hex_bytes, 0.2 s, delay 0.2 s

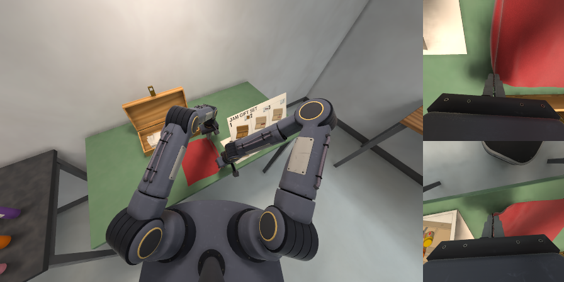R 69 752 356, -12 98 18, -91 -3 -41, 2. L -19 754 555, -3 100 -2, -91 -4 -41, 2. Base. Head 0 55. Camera 789, 0 82 57, 100 0 0

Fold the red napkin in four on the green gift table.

7B490B6AF800800800FFF7FF9096AD800800800FFF800800800800800
